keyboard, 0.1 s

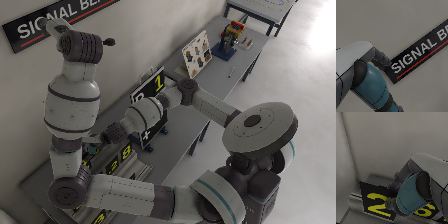R -286 1130 602, -25 90 -35, -83 -1 56, 0, tips 22 46 153, 31 65 155, 6 66 155. L -305 550 704, -34 87 36, 59 49 -64, 119, tips 21 14 152, 30 -130 154, 6 -130 154. Camera 1511, 9 77 63, 99 -11 0

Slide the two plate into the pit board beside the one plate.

R> d18 r5 w15
